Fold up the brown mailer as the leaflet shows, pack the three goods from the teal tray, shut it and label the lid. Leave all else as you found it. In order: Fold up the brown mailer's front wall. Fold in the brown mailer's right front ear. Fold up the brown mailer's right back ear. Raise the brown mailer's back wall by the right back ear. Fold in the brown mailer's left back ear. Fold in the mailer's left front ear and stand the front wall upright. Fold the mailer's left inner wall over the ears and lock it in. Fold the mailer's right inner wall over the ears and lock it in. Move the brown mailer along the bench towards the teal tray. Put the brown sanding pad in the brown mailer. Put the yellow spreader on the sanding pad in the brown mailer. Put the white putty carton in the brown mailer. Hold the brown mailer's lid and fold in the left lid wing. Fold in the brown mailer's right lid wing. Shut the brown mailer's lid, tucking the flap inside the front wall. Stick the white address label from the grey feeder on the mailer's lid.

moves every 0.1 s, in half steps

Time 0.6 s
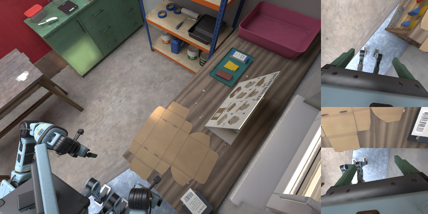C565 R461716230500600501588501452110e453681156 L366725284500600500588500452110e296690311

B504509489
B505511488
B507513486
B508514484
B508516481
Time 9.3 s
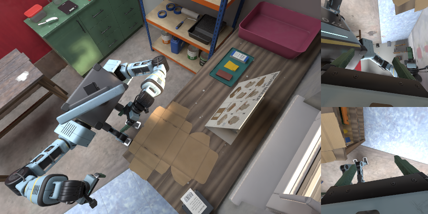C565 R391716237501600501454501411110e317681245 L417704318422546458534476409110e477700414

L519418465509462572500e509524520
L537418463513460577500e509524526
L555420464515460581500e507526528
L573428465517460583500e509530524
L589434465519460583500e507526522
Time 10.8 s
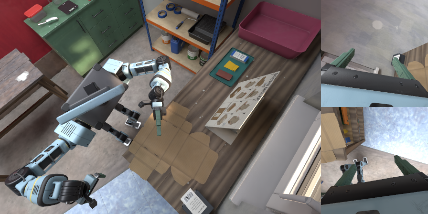C565 R391716238501600500454501411110e317680245 L478684298511495401483598493110e481714425

L536586511539478582500e500500498
L523590517541478588500
L511586524539474592500
L499578530537472589500e498488494
L491572534537470585500e498486496
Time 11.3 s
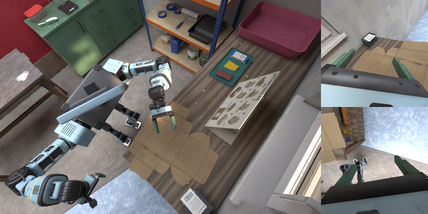C565 R391716237501600500454501411110e317681245 L483707305518544412415552508110e481713425

L483560535533468577500e498488494
L479552537531468569500e498490492
L477542537532468563500e498488496
L477536537530468557500e498490498
L481526533524470551500e498490500
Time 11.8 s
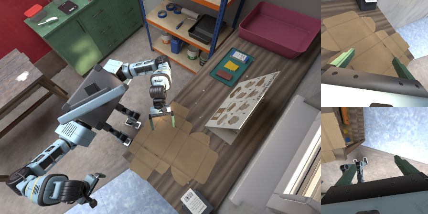C565 R391716237501600501454501411110e318681245 L477721315504575434402491484110e480710423

L483518529522470547500
L487516526520470541500
L489512522517472537500
L491508518515472533500
L493506516513474529500
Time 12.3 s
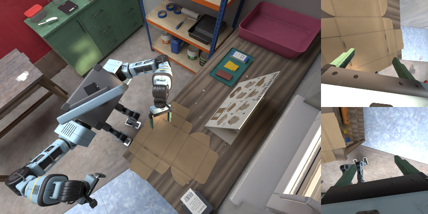C565 R391716237501600500454501411110e317681245 L473724322491584447420462453110e480708423

L496504512511476524500e500488504
L498504510509478522500
L498502508507480520500
L500502508507482516500
L500502506506486512500
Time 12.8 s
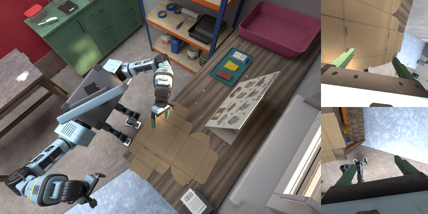C565 R391716237501600500454501411110e317681245 L473725325485586452441453435110e480707424

L498500504504490510500
L500502504504492508500
L500500502504494506500
L500500502
hold
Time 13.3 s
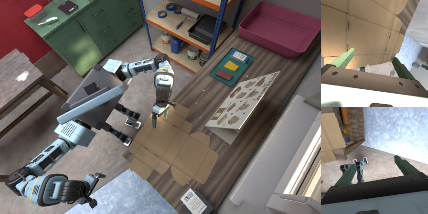C565 R391716237501600500454501411110e317681245 L472725326483587453449452429110e480707423

L500500500
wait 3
R498500500
R496502498500498500500
R492502498502496498500
R488504498502496498500e486508499
R484504495502496498500e482506501
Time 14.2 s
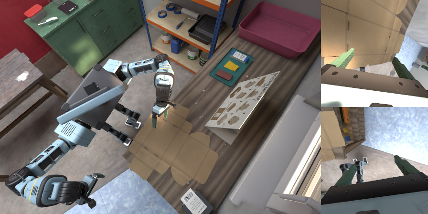C565 R390717237501600501455502411110e316682245 L472725326483587453449451429110e480707423

R482504495504494496500e480512499
R480508495504490496500e478518499
R478512497504488496500e476522499
R478512497504488496500e474524497
R478514499506486494500e474528495
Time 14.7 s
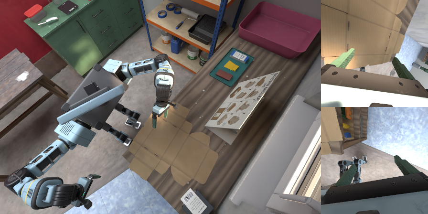C565 R384719236505600506464507407110e309687245 L472725326483587453449451429110e480707423

R478518501508484492500e474532495
R480520503508480492500e474536495
R482522505506478492500e478540493
R484524507506476492500e480546491
R488526512508472490500e484546491
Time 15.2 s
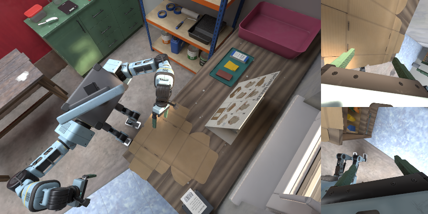C565 R379725237511598514484516403110e303698243 L472725326483587453449451429110e480707424

R493526516508468488500e490546490
R499526520506466488500e494548488
R505526522506464488500e501550486
R509526526507460486500e507548486
R513524531505458486500e513550484
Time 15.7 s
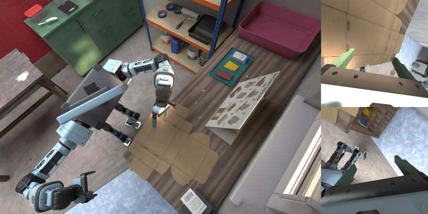C565 R379732243516595525520522404110e301712239 L472725326483587453449451429110e480707424

R519522535503456486500e519546483
R525520539503454486500e529546481
R528516541503454484500e537542479
R534512541503456486500
R542506542503460486500e563544474
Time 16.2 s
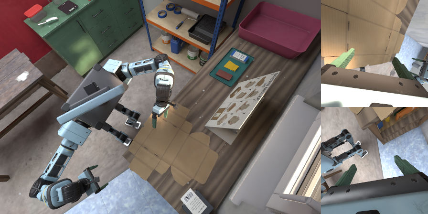C565 R386737253516593534561518423110e312726233 L472725326483587453449452429110e480707423

R550504544504464488500e555506482
R558498552504466490500e563498482
R566494555504470492500e583506481
R568492553504478496500e591502485
R568488553502484500500e594490492
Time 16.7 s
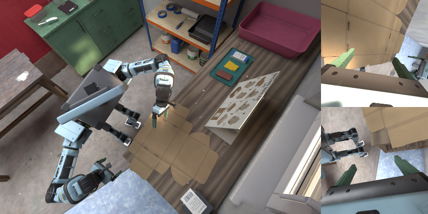C565 R402736267512590541581515444110e332728229 L472725326483587453449452429110e480707423

R566484559500488502500e596478498
R564482560498490504500e596470504
R562482560494492506500e594462510
R556482560492494506500e585456515
R548484560488496506500e577450521
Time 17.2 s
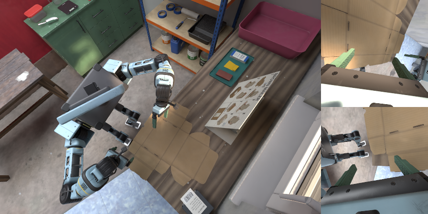C565 R418732281504592539585517451110e358719231 L472725326483587453449452429110e480707423

R542484558486498505500e569446525
R538486551484498505500e563444528
R534490547482500505500e559444534
R528492541482500503500e549448534
R525494537482502503500e539448533
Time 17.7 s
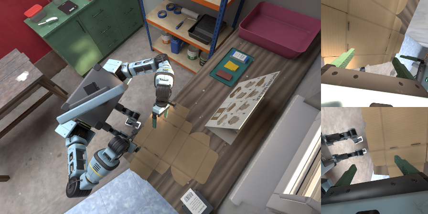C565 R429728297498597522585514450110e375704239 L472725326483587453449452429110e480707423

R523492531484502501500e533452533
R519494529484502501500e529456533
R515496523484504501500e523460531
R513496519486504499500e517466527
R509498514490502500500e511474520
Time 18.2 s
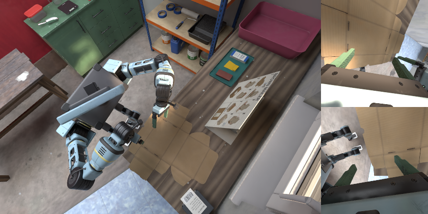C565 R434727304497600507583507445110e382693248 L472725326483587453449452429110e480707423

R508496510492502500500e511480518
R506498506494502500500e507484514
R504500504496502500500
hold
hold
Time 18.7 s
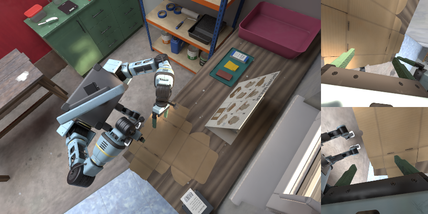C565 R435726306497600502583504444110e384689251 L472725326483587453449452429110e480707423

R500506504500500500460 L502506496500500500460
R501536520500500500460 L509538474500500500460
R505570536500498500462 L516572451500500500460
R506584540e530526509 L518586443500500500460e504534460
R505576536 L516578447500498498460e501530464
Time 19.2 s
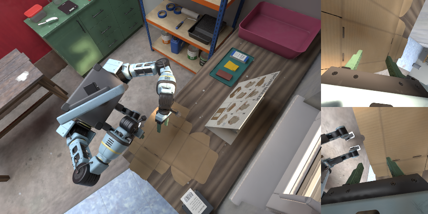C565 R436739312497600502583504444065e389693252 L475738317482587453449451429062e481713417

R501558532500500498500 L512558458498498498460e499526470
R501542522 L509542470498500500460e499518478
R502522512 L505522486500500500467e500512488
L500510496e500504496
hold
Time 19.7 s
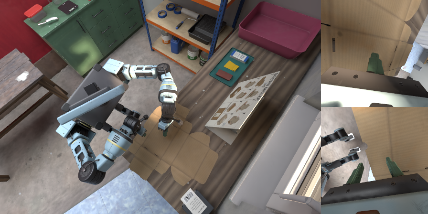C565 R437749317497600502583503444065e392696254 L477748310483587453449452429000e481717412

hold
R500506498498500498500 L502516502
R504508498496500496500 L504530504500502500500
R504508498496500494500 L502536506
R502506500496500494500 L502534506
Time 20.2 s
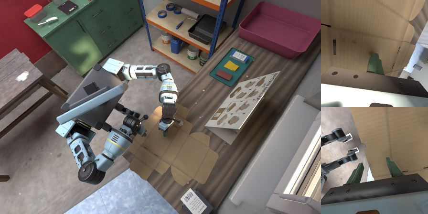C565 R437750317500600500583500444065e392696254 L478753311483587453448452430000e481720413

R500506498494500494500 L502534506
R500508498496500494500 L502534504500502500500
R502506500498500496500 L502534504
L502534504
hold
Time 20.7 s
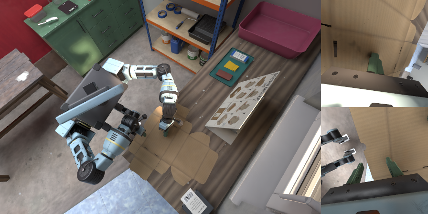C565 R437751317505600497583494444065e392696254 L478755311482585451448449431000e481722415

hold
hold
hold
R504502498
R506502498
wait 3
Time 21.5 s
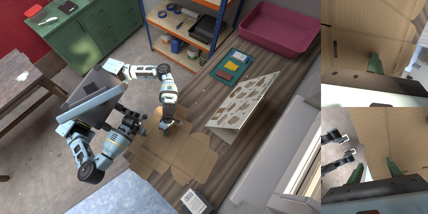C565 R437751317505600497583494444065e392696254 L478755311482585450448449432000e481722415

R500506498496500494500
R500512498492500488500
R504514496485500479500
R508512494481500473500e506506502
R512504494485500475500e508512502
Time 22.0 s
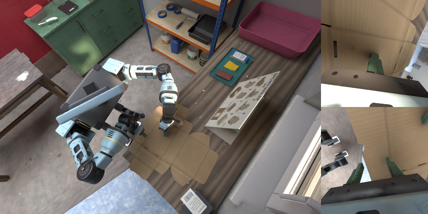C565 R438754316517598488581480445065e393695254 L478755311482585450448449432000e481722415

R516496491489500482500
R516482491489500486500
R514470491488500488500
R518458489490500488500e496488502
R523452487494500490500e496500496
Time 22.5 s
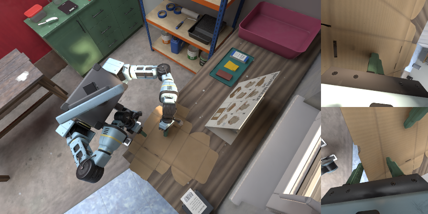C565 R440749314532592478577461449066e392693255 L478755311482585450448449432000e481722415

R529452481e492498494
R537454475498502496500
R551462468
R560478460498502498484
R558496460
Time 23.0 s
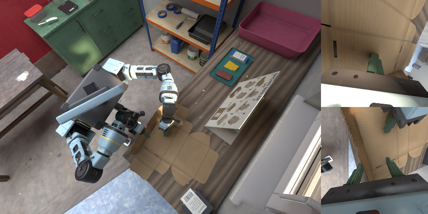C565 R449737308535591476575458449057e391693255 L478755311482585450448449432000e481722415

R551512464500500498483
R543526470
R535532475
R527530481
R519524487
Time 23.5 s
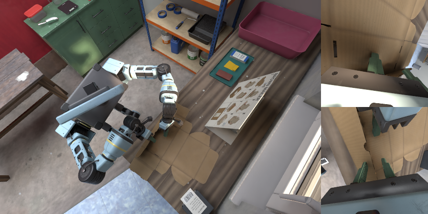C565 R459741302536590477575457449040e393698253 L478755311482585450448449432000e481722415

R510516492
hold
hold
hold
hold
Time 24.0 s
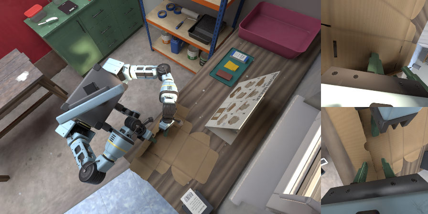C565 R460742301536590477575457449040e393698253 L478755311482585450448449432000e481722415

hold
hold
R488488494510510502500e484490491
R472468493522518501500
R464456493526522501500
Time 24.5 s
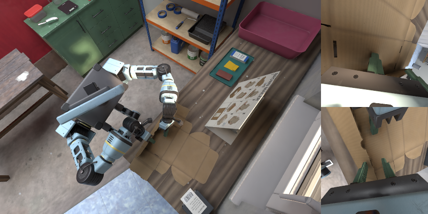C565 R458740301534592480572460444041e390697251 L478755311482585450448449432000e481723415

R462458491528522501500
R454468490528522501500
R448480490528522501460
R444492490526522501500
R442502488526522501500
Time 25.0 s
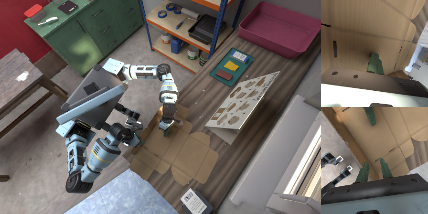C565 R443731298532595498557479420025e377698242 L478755311482585450448449432000e481722415

R442506488528522501500e435518466
R442506488528520501500e427520465
R442506488526520501500e429522471
R444508488526522501500e427528473
R444508488528522501500e419528477
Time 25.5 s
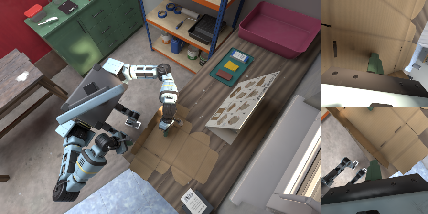C565 R428732296533593514541499409000e357705233 L478755311482585450448449432000e481722415

R446512490526518501500
R466538495516512501500
R490564498
R518568489500500502500
R539554475500500502500
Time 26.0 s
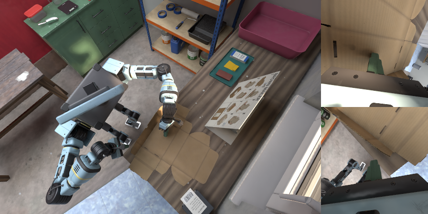C565 R419742294535590524530513406000e345713230 L478755311482585450448449432000e481722415

R545528470504506508500
R547504468505514514500
R547494466507516516500e538486505
R549494468507518516500
R555492478507518516500
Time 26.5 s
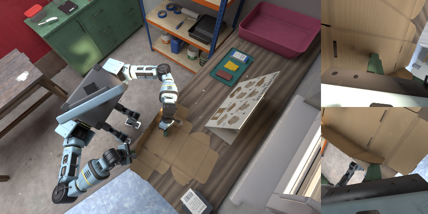C565 R431746286528592525519520404000e354713231 L478755311482585450448449432000e481722415

R560488494507518518500
R560488512507518518500
R555488528507518516500
R546492542507518514500
R536498551507518514500
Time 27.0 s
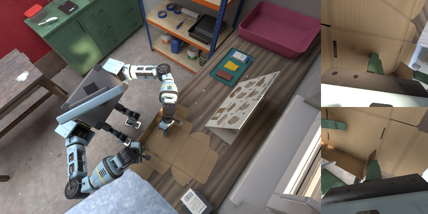C565 R445742288517594528499529404000e372710237 L478755311482585450448449432000e481722415

R522504561509518516500e547486524
R508510564509518518500e537490519
R492518560507514514500e524496513
R480524551506510508500
R485514529
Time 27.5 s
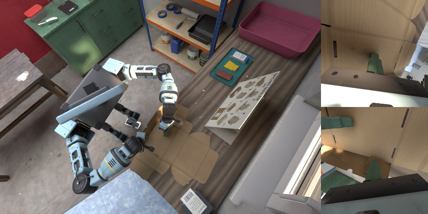C565 R446745305509594533479534408000e381708241 L478755311482585450448449432000e481722415

R496506510
hold
R504502500500500502500
hold
hold
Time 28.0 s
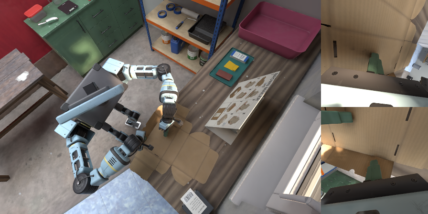C565 R445746307508594533478534409000e382708242 L478755311482585450448449432000e481722415

R527500463494508502500
R551496424488516506500
R556496408486518507500
R552498406486518505540e512488510
R546500404486518505540e506486508
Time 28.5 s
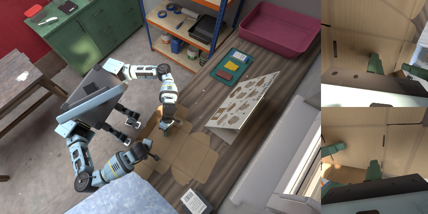C565 R456744289508597523465524410004e384706243 L478755311482585450448449432000e481722415

R540504401486518505540
R544510404486518505540
R550518408486518505532
R555524412486518507500
R555528422486516507500
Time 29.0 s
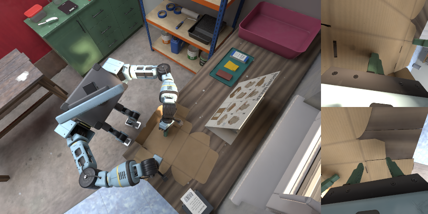C565 R468747264505599510449511415065e391706248 L478755311482585450448449432000e481722415

R538520453490510504500
hold
hold
R502502498
R504504500
